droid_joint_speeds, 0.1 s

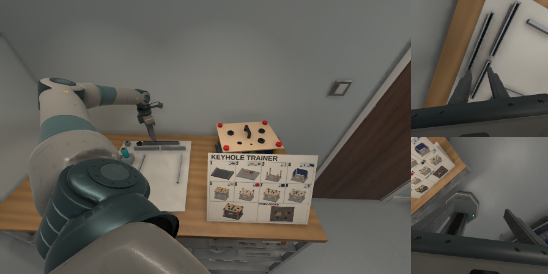R joints 130 47 -98 115 -57 97 -112, 467 -233 502, 0 0 -100, 0 -100 0, 128. L joints 50 92 -78 73 -80 64 -32, 364 807 92, 0 -1 -100, -18 -98 1, 39. Torso joints 836. Base. Head 47 41. Camera 111 64 720, 51 55 -66, 74 -68 0

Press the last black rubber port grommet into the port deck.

[0.00, 0.00, 0.00, 0.00, 0.00, 0.00, 0.00, 0.00, -0.23, -0.11, -0.19, -0.71, 0.63, -0.22, -0.41, 0.70, 0.000, 0.000, 0.000, 0.00, 0.00, 0.00]
